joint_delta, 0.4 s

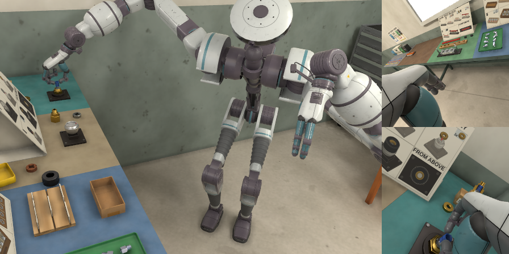R joints 83 130 -81 97 108 -27 13, 299 -928 870, 0 2 -100, 72 -69 -2, 8, tips 24 36 133, 27 74 136, 9 56 78. L joints 104 52 -28 129 68 -115 53, 619 256 1080, 0 0 -100, -100 0 0, 119, tips 21 14 152, 30 -130 154, 6 -130 154. Torso joints 280. Base. Camera 1646 207 1675, -82 -25 -52, -34 94 8

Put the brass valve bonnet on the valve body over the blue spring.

R506517535496519455484509t500495500i498510499m500498512 L500499500500500500500500 B500500500
